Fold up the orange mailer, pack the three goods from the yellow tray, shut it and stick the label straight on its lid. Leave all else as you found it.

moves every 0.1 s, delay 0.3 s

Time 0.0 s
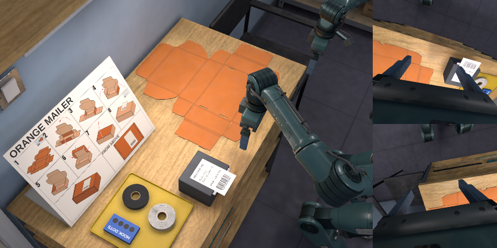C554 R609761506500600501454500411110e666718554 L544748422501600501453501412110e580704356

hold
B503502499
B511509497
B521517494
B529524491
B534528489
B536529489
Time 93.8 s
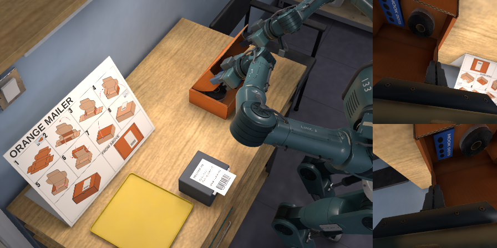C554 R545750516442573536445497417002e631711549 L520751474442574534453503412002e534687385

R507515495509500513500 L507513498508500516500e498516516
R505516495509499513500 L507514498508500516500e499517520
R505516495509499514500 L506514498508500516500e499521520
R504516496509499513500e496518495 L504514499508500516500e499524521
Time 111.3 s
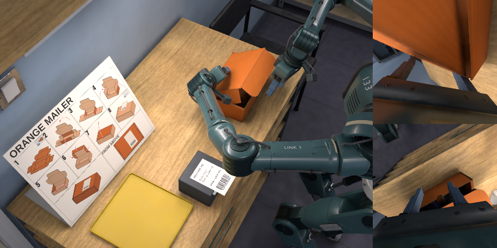C554 R570763475472596494436477427060e623712544 L524768494531563571427564475090e530719384

L500500500
hold
hold
R501500499
hold
R500500499
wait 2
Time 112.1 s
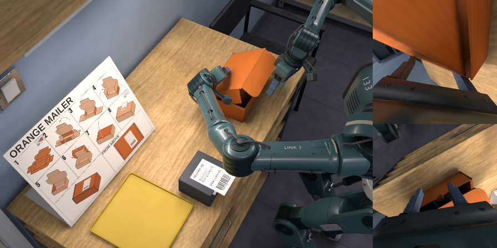C554 R570763475472596494436477427060e623711544 L525768494531563571427564475090e530719384

R495495503
R490492505 L501500499
R489495505499501501500
R491500504499502501500
R492506504498502501500
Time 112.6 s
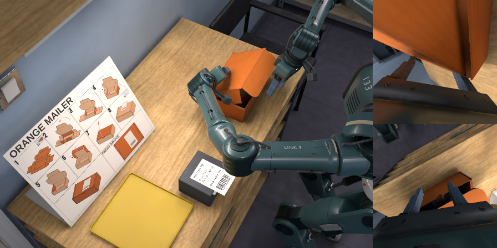C554 R569762475472596494436477427060e623711544 L525768494531563571427564475090e530719384

R491511504497502500500 L500501500499500500500
R489513506497501499500 L500502500
R488513507497500498500 L501503500498500501500
R488511507497500497500 L501503500
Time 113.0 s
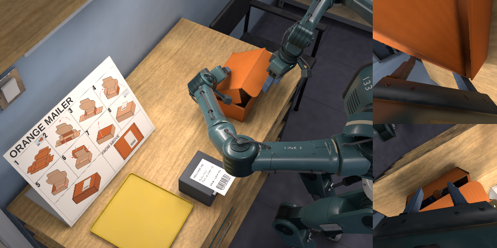C554 R565762477471596493435475429060e623712544 L525768493531563571427564475090e530719383

R489507506497501497500 L501503500498501502500
R492505504 L500504500497501502500
R496504503500500500500 L501504500496500502500
R498502502501499501500 L501505499495500502500
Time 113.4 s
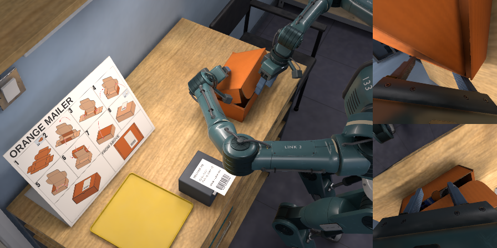C554 R560767479475596488434474430060e623716544 L525768493530564570427563474090e530718384

R498501502501499501500 L501506499495500503500
R499500501501499501500 L502508500493500504500
R500500501501499502500 L503509500492500505500
R501499500502499503500 L504511500491500505500
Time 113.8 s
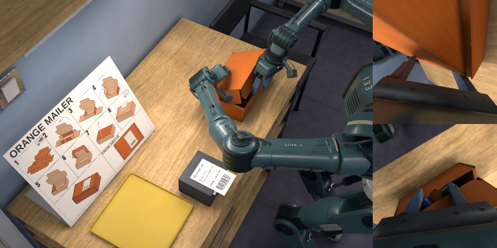C554 R558769481476596487434474430060e623717544 L524768494529568568426560471090e530716385

R500499500503499504500 L504512500491501504500
R499498500 L503510499494501503500
hold
hold
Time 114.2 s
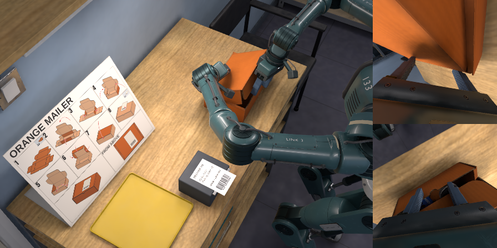C554 R559770481474596489436474428060e623717544 L524769494524575562424554464091e530712389

R499498501501501501500 L505507498502503499500
R499498501501502501500 L505504497507504497500
R498498500502503501500 L504501496509504495500
R499497501503503500516 L504499497509504495500
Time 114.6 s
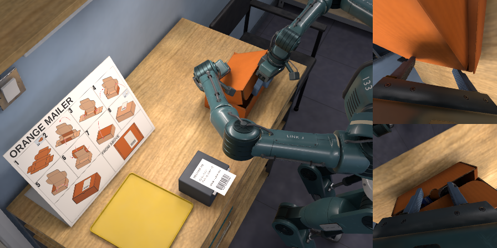C554 R559770481472596490437474427059e623717544 L524769495522577560423552462091e530710390

R503497504506502497500 L502499499506503498500
R506497508510501494530 L501500500502501500500
R506496510513498493500
R506495510515496493520
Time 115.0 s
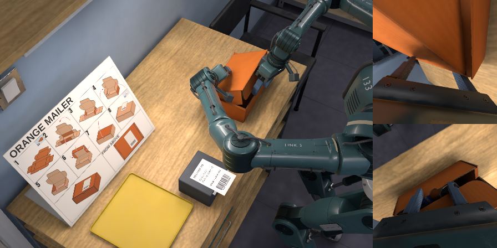C554 R559769481472596494434476428062e622716543 L526769494530566569427562473090e530718385

R504494509515494493500
R502494508514492492500
R500495507512493494500
R499496504509495496500
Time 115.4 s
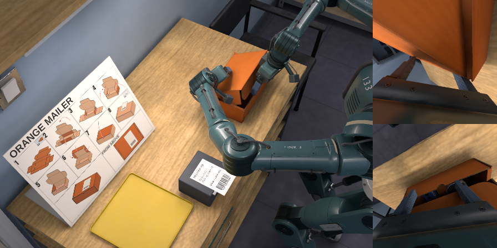C554 R561768485481597512435497424098e617711539 L526768494531565570427563474090e530719384

R498496503508495497500
R498496502507494497500
R499497502504490497500
R500499502501485498500e504493503
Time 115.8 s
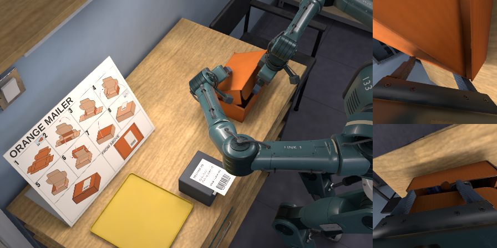C554 R562765487488595528444516419100e611707534 L526768494531565570427563474090e530719384

R503502501499483499500
R505504500499483498500 L500501500498500501500
R504507499499487498500 L500502500496500502500
R502509499499493498500 L500503500495500503500
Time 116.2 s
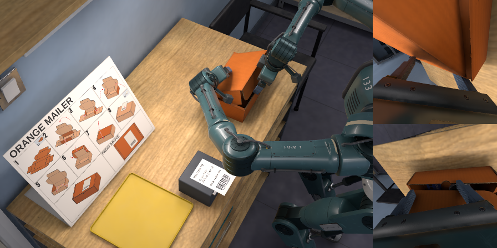C554 R561764488487594532458524412100e610704533 L526769494531565570427563474090e530719384

R501511500499499499500 L500505500494499504500
R499511500500504500500 L500505501494499504500
R498507500501506502500 L501505501494499503500
R498503499501506504500 L501504500494499503500e500487508
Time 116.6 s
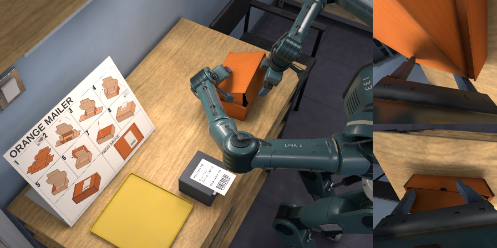C554 R563767488484595528476524406100e613705536 L526769493529569566425560471090e530717385

R500501499502504506500 L501504501494500504500
R501501499502503507500 L501504502494500504500
L500503501496499502500
hold
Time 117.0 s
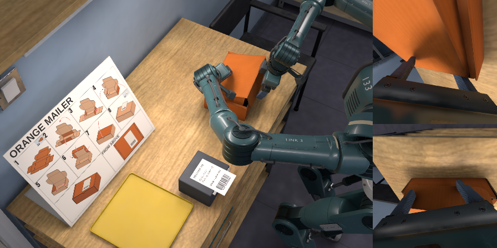C554 R563770488483594530468524408100e612707535 L526771494525576560423553465090e530712389

hold
R500502497494503501500 L500501500500500500500
R501504493487505502500 L500500500502500499500
R500505491484506503500 L500499500503500499500
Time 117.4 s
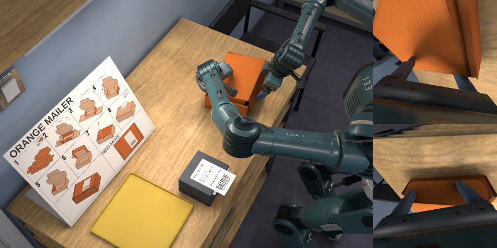C554 R563770487478592532464523410100e612707535 L526772494522580556421548462090e530710391

R498503490483506503500 L500498500503501498500
R497500491484506503500 L501497501505501497500
R497496493485506503500 L500496501507500497500
R496492495487504503500 L500495500508501496500
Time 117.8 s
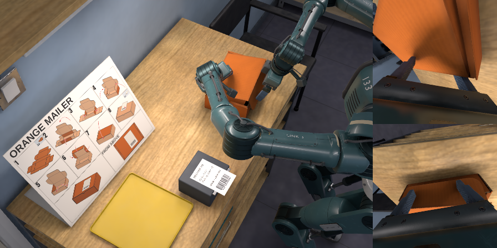C554 R563771485477596519458508409100e616711538 L526772494523578558422550463090e530711390

R496491497488503503500 L501495499508501495500
R495490499492503502500 L501496499507501495500
R496491500495504501500 L501496500507501496500
R494495501497504500500 L500497500
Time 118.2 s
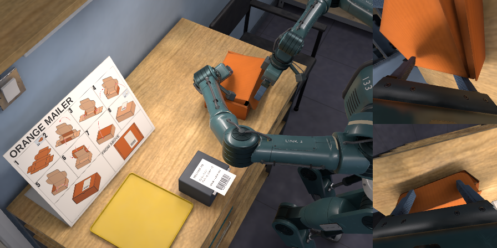C554 R562769481474597498452485414100e622715543 L526770494527571565424557469090e530715387

R493500502498503499500 L501499499502500499500
R492502504 L502499500
R493503504500502500500
R495503503 L503500500
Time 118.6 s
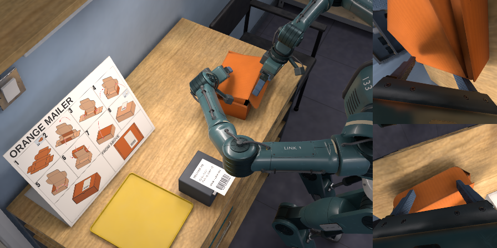C554 R560766481472596490448476418100e624715545 L526768494531563571426563476091e530720384

hold
hold
R506497499504502501500 L505498500502501497500
R516495495508501501500 L504496499504501495500
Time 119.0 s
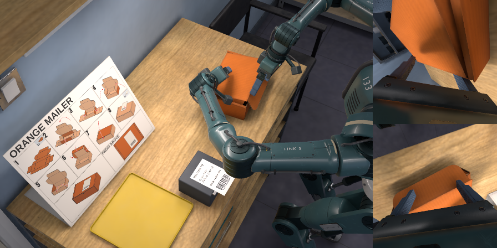C554 R558766482473596489447475419100e624716544 L525768494531563572426563477091e530720383

R525503491511501500500 L501495499506501495500
R527513490513501499500 L500496499507501496500
R521523492512501500500 L499498499504500497500
R513529494509501501500
